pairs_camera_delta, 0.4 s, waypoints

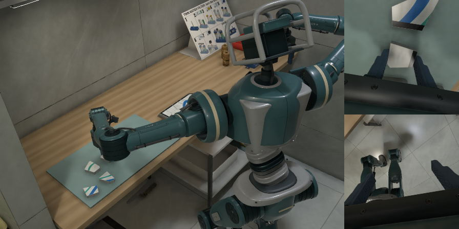R 460 -218 1550, 6 80 59, 93 -26 27, 110. L -270 171 1495, 6 80 59, 73 37 -57, 49. Base. Camera 1033, -6 -80 -59

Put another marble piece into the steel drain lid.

R: position x=+0 y=+0 z=+0 | L: position x=+6 y=-21 z=-8 grip=-7 | base forward=+0 left=+0 turn_left=+0.0
